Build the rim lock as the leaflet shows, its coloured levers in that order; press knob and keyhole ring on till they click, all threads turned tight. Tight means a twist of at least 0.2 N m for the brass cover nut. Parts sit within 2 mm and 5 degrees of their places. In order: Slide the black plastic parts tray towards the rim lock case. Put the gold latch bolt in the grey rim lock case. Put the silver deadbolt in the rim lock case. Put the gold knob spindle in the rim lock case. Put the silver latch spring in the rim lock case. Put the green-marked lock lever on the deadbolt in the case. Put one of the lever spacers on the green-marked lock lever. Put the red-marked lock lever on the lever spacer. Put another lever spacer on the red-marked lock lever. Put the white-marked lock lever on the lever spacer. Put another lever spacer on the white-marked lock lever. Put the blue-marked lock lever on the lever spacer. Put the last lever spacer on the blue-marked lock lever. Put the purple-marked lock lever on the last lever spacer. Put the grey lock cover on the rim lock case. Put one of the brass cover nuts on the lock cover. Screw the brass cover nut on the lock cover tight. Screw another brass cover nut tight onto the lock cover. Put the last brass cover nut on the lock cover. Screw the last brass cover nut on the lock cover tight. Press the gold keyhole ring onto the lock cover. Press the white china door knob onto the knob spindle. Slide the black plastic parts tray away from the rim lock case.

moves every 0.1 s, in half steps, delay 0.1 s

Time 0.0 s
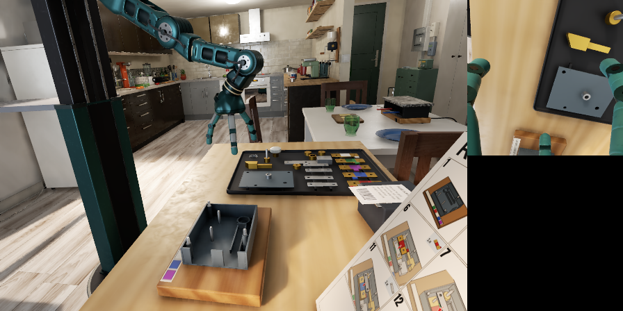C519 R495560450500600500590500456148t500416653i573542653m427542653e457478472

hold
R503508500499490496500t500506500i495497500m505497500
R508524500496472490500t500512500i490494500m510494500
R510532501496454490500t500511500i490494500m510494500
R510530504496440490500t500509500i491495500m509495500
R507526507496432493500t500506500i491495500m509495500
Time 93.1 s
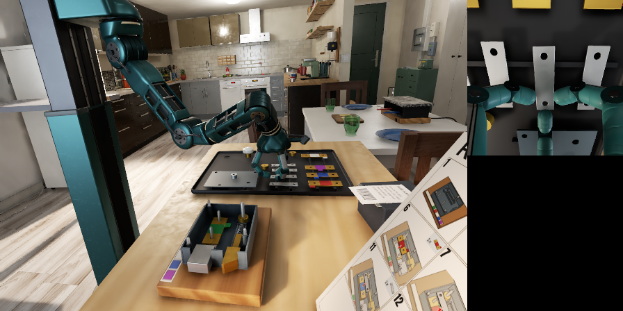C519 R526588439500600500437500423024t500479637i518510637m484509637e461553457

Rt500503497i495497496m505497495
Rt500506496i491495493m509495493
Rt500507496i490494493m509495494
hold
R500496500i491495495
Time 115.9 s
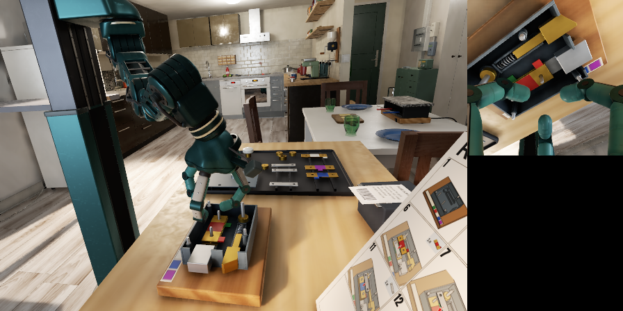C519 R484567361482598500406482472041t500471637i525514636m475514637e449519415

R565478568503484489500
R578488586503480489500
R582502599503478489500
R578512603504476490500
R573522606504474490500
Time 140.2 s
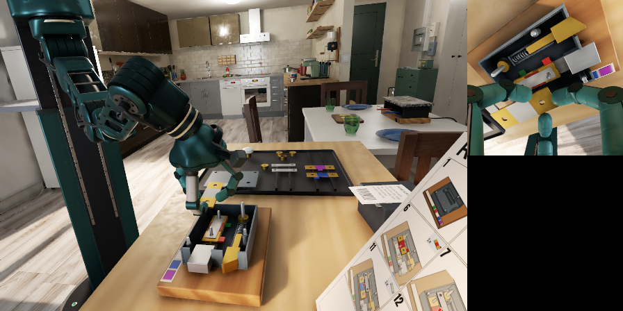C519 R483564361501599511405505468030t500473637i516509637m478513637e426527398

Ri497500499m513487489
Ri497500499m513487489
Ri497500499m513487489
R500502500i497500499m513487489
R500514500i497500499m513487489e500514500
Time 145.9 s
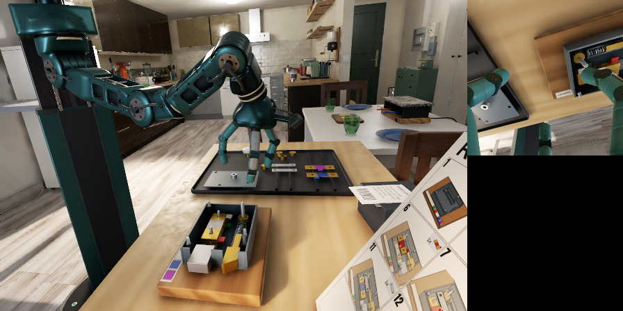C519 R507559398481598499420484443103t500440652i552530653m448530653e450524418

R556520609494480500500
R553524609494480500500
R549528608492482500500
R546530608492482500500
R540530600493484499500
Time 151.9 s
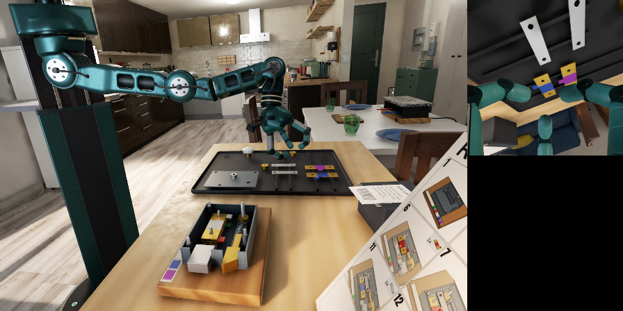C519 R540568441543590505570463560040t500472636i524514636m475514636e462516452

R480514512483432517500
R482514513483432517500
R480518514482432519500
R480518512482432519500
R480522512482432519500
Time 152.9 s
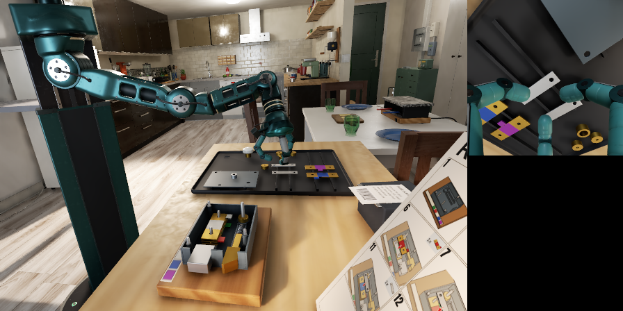C519 R530578447502600502473498596041t500471636i525514636m475514636e458529460

R494508503496482504500
R499502501
hold
hold
R499518499499500499500
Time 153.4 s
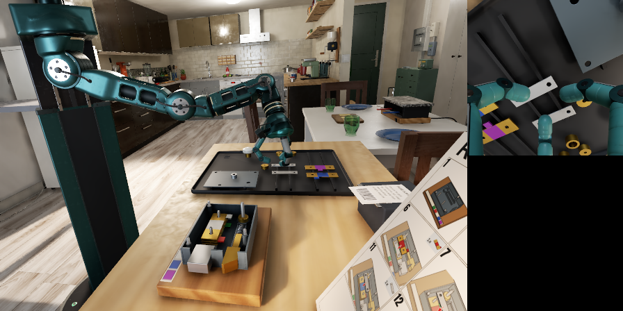C519 R529579447500600500465499594041t500471636i525514636m475514636e458530461

R496536496
R496540499
R499532499
R500522500
R500514500
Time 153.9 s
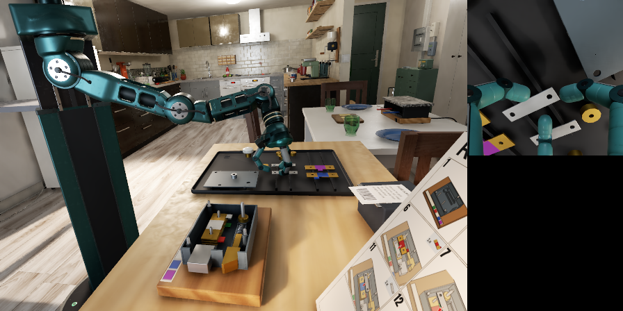C519 R529588447500600500465500594041t500471636i525514636m475514636e456533461

R500508500
hold
hold
Rt500503500i498499500m502499500
Rt500506500i496498500m504498500
hold
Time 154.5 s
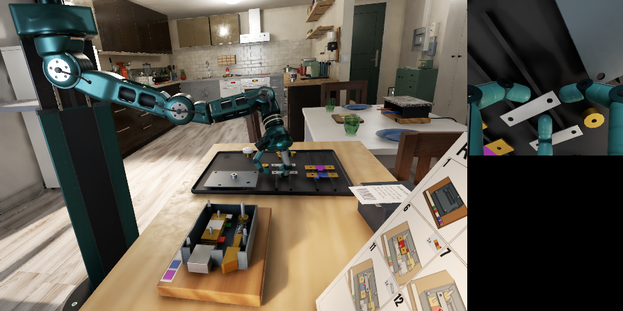C519 R529589447500600500465500594036t500474636i523513636m477513636e456533461

Rt500504500i496498500m504498500
Rt500503500i496498500m504498500
Ri496498500m504498500
Rt500503500i496498500m504498500
Rt500503500i496498500m504498500
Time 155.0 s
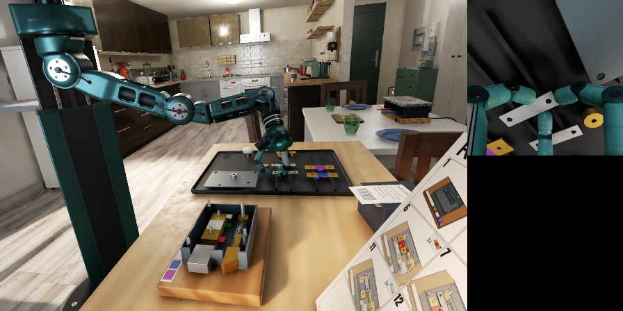C519 R529589447500600500465500594025t500479637i517510636m482510636e456533461

Rt500504500i496498500m504498500
Rt500500499i498499499m502499499
Rt500502497i496498497m505497496
hold
Rt500504499i496498498m506497497
R497494500
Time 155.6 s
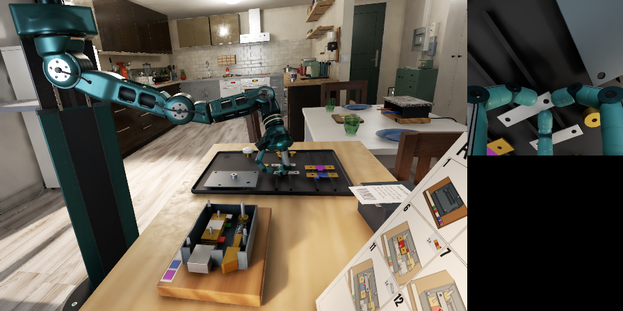C519 R529589447500600500465500594021t500480635i515509635m483510636e456533461

R497486500
R497476500
R500468500t500503498
R501458499
R503452500
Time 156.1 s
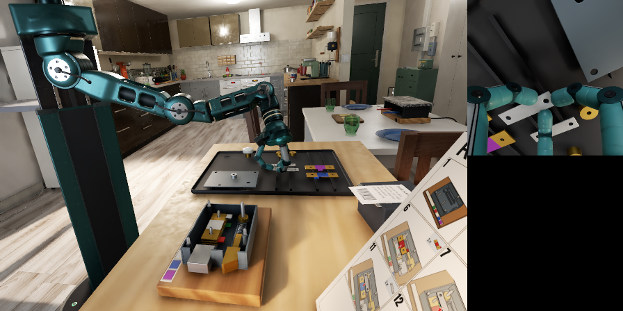C519 R528583447500600500465500594020t500481637i515508636m484509637e457533461

R500466500
hold
hold
hold
R501498493504516496500
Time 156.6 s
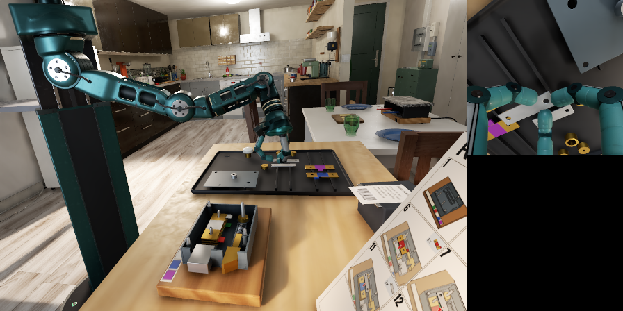C519 R529578447500600500465500594020t500481636i515508636m484509637e457532461

R504494484508536491500
R507494476513552487500
R508494472514562486500
R508494466517566486500
R509492462518568484500m505496496
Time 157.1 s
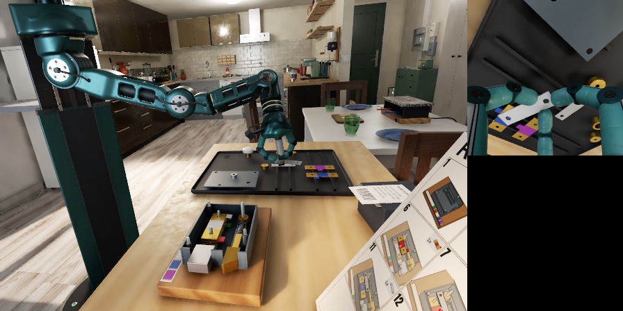C519 R531576441513599508511491599020t500481636i515508636m484509637e459526455

R508494460517570483500m505496496
R509494459515570484500m504496496
R509494456517570486500m504496497
R508494455517570486500m504496497
R505494452517570486500i497498499m504496497
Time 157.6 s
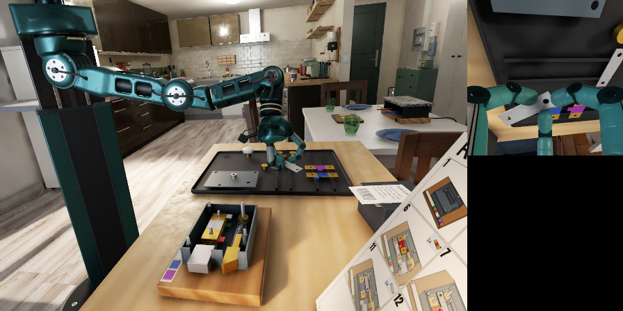C519 R534575429533594507566471570020t500481636i515508636m484509636e460520446

R505494452517570486500m504496497
R503494450517570486500m504496497
R502494449515570487500m504496497
R501492448515570487500m504496497
R498492448517570488500m504496497
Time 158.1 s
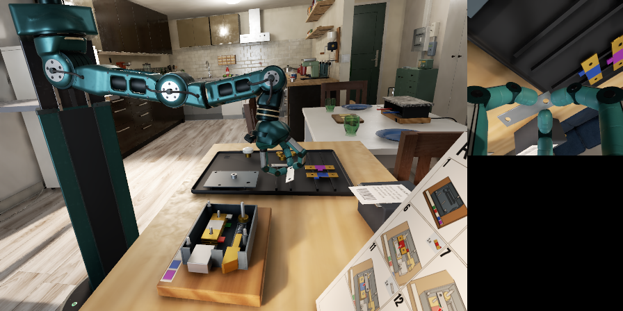C519 R535573416546588494588455512020t500481636i515508636m484509636e460516437

R493492446518570490500m504496497
R491490446517570491500m504496497
R485488447518572493500m504496497
R482486447518572495500i498498498m504496497
R476484447520570497500i498498498m504496497
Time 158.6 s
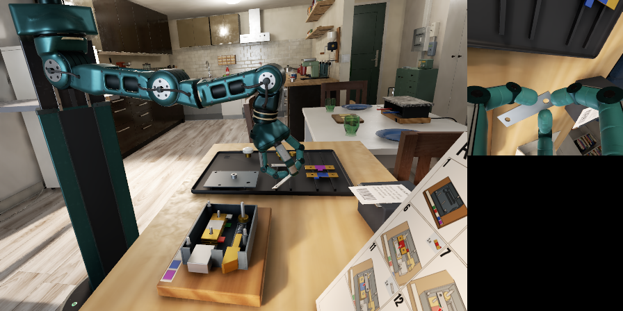C519 R532571401543587478572452449020t500481636i515508636m484509636e457513428

R472482445518570498500i498498498m504496497
R467482445520570500500i498498498m504496497
R464480445521570501500i498498498m504496497
R457482447521570501500i498498498m504496497
R454484447521570501500i498498498m504495497
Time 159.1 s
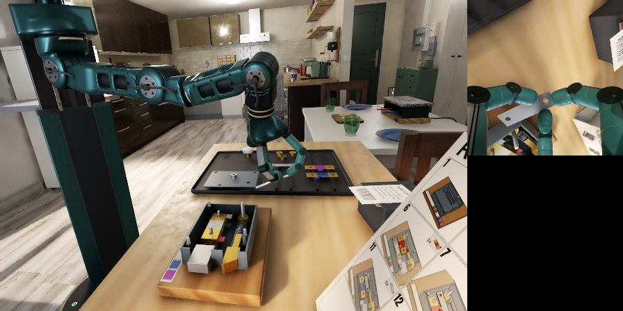C519 R522566387527592472524465409020t500481636i515508636m484509636e453513418

R447488446523570502500i498498498m504495497
R444490446523570505500m504495497
R438494449523568505500i498498499m504495497
R437500450521568504500i498498499m504495497
R434508453520570502500i498498499m504495497
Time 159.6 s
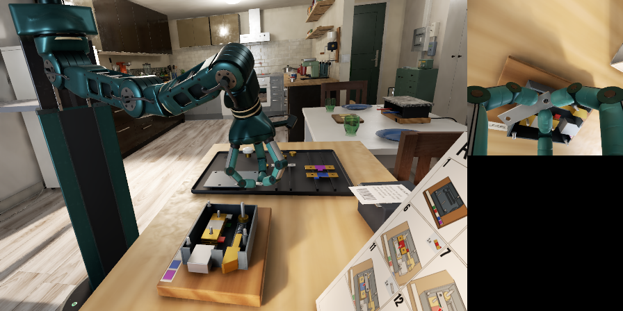C519 R506564373507598481464485408020t500481636i515508636m484509636e444519407

R433514454520570502500i498498498m504495497
R434524459521570504500i498498498m504495497
R439530463520568502500i498498498m504495497
R444534471517562503500i498498499m504495497
R452534478514554503500i498498499m504495497
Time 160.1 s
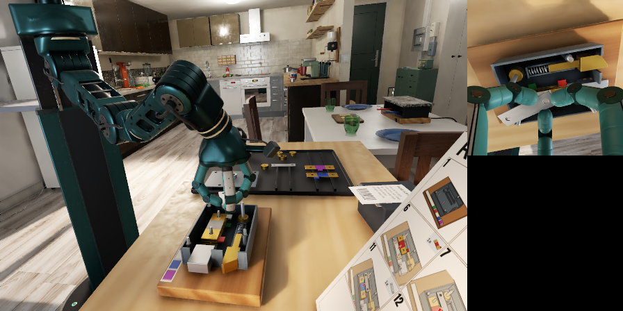C519 R490570363498600498416497445020t500481636i515508636m484509636e433533401

R463530484510546504500i498498499m504495497
R473524488507534504500i498498498m504495497
R486514495504518501500i498498498m504495497
Ri498498498m504495497
Ri498498499m504495497
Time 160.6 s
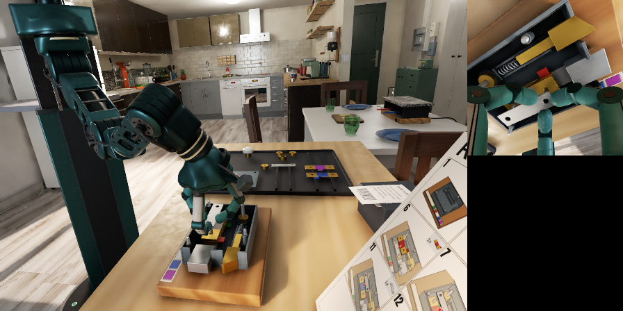C519 R483575361497600505405498469020t500481636i515508636m484509636e428539400

R500500500500500500500i498498499m504495497
R500500500500500503500i498498499m504495497
R503502500503502517500i498498498m504495497
R504504499503502528500i498498498m504495497
R503504500503500523500i498498498m504495497
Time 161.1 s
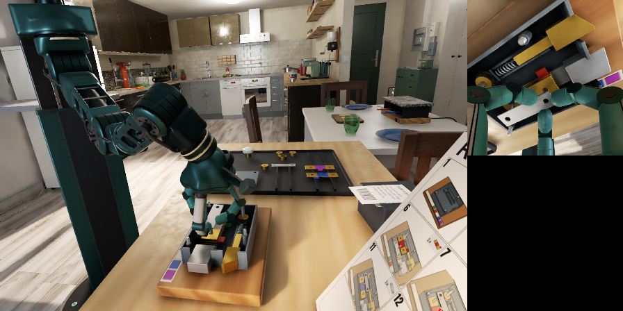C519 R483576361486599507405488470020t500481636i515508636m484509636e432532399

R500504503i498498499m504495497
R499504501i498498499m504495497
R499506499i498498499m504495497
R500508500i498498498m504495497
R500510500i498498498m504495497
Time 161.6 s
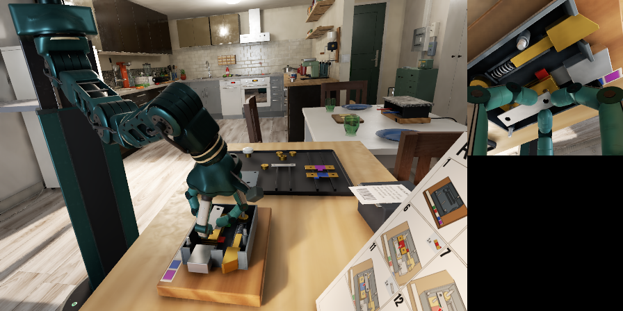C519 R483577361482598507406485469020t500481636i515508636m484509636e433529399

R500512500i499498499m504495497
R499514501i499498499m503497498
Rt500501500i500499500m501499500
Rt500499500i501500500m499500500
R499500501t500498500i501501500m499501500
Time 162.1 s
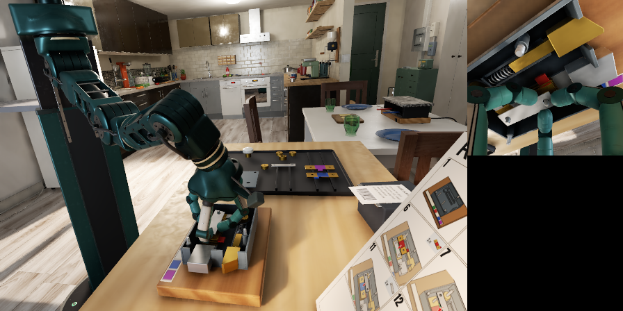C519 R483579361482598507406485469020t500480636i515509636m484509636e433530399

Rt500497500i502501500m498501500
Rt500497500i503502500m497502500
hold
hold
R500496500
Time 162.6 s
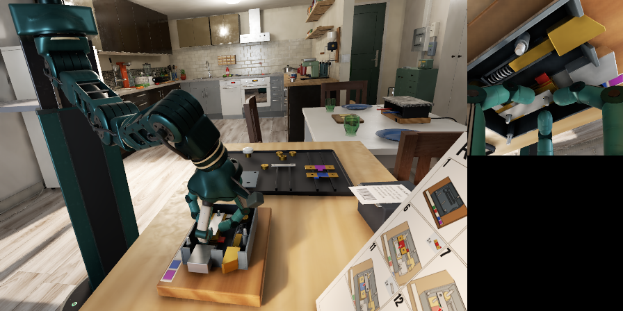C519 R483579361482598507406485469027t500477636i518510636m481511636e433530399

R500486500
R500472500i501501500
R500458500
R500450500
R500446500
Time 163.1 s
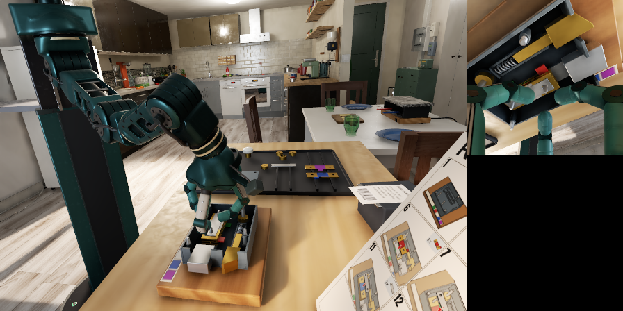C519 R483571361482598507406485469028t500477636i519511636m481511636e433528398

R500450500t500501500
R500470500
R500488500
hold
hold
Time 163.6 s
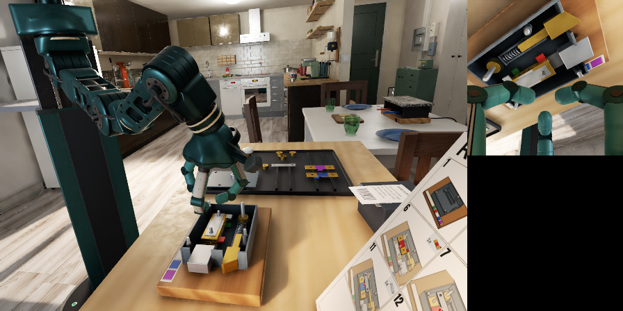C519 R483564361482598507406485469028t500478636i519511636m481511636e434524398

B500500501
B502500507
B505500518
B509500534
R503502500 B512501549
R504502501 B515501562
